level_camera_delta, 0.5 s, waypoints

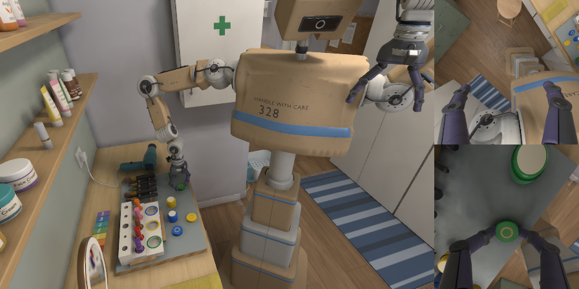R -183 797 866, 0 100 0, 72 0 69, 35, tips 0 -26 145, 0 26 146. L 417 233 559, 0 100 0, -93 0 38, 126, tips 0 75 146, 0 -74 147. Base. Camera 1620, 0 54 84, 100 1 0

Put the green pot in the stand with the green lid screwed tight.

R485447524500420500485t500530486i500456477 L500500500500500500500 B500500500
